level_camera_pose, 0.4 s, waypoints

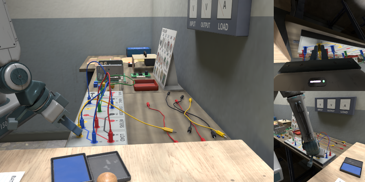R -176 305 715, 54 75 37, -56 -1 83, 11. Base. Camera 354, 0 26 96, 100 1 0
R456576429554575537444499583011 B500500500

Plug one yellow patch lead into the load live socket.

R456578429553576538444499583007
